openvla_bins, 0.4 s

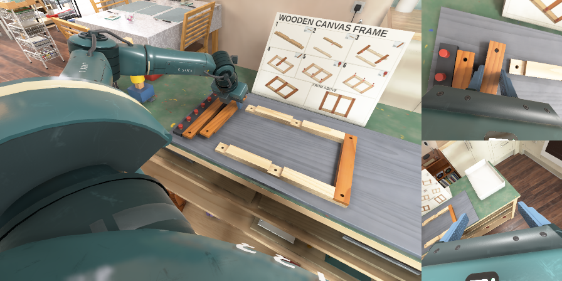R 487 126 -53, 57 9 82, 63 60 -50, 110. L 87 -135 745, 28 32 91, 83 39 -39, 33. Base. Head 51 46. Camera 1336, 0 -70 -72

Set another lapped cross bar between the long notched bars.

128 128 128 128 128 128 255 144 123 94 127 123 126 0 128 128 128 128 128
